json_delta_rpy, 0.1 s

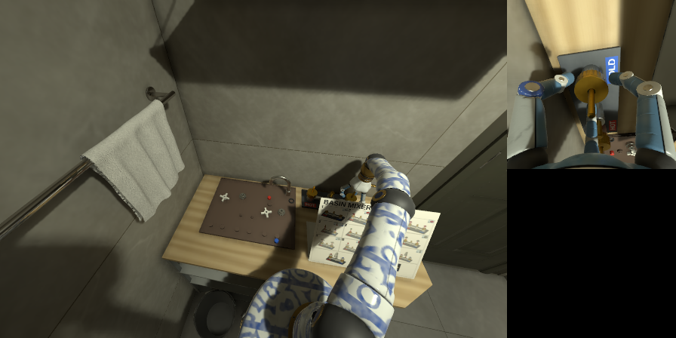R 654 -243 72, 0 1 -100, -79 62 1, 60, tips 0 -38 147, 33 19 147, -33 19 147. Base. Camera 20 165 833, 70 13 -71, 18 -98 0

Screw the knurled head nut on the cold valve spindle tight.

{}
